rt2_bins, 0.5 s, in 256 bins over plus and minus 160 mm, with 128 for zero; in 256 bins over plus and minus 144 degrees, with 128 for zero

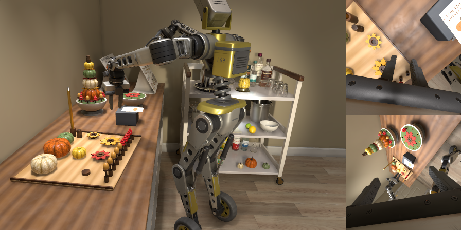R 557 -97 395, -12 75 -65, -26 -65 -71, 110. L 228 487 155, 19 -5 -98, -23 -97 0, 32. Base. Camera -742 1089 520, 66 -67 -34, -71 -71 4

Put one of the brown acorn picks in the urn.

0 128 128 128 128 128 128 0 46 176 112 128 128 128 182 128 128 128
